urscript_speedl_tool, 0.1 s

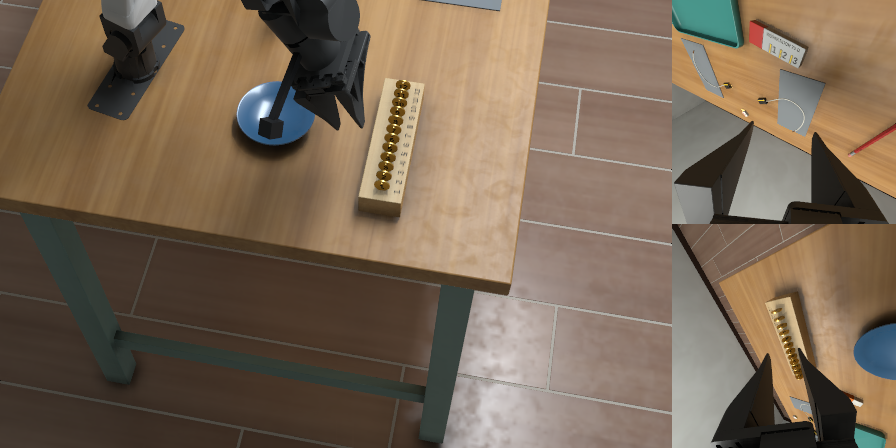R -5 1151 840, 49 87 -6, -83 48 27, 36. L 172 1179 1537, 26 84 -48, 30 40 87, 75. Camera 1292, -1 86 51, 100 2 0

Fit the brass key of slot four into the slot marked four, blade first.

speedl(in_tool([0.009, -0.010, 0.002, 0.08, 0.03, 0.03]), a=5) # right
rq_move(134) # right
speedl(in_tool([0.000, 0.000, 0.000, 0.00, 0.00, 0.00]), a=5) # left
rq_move(0) # left
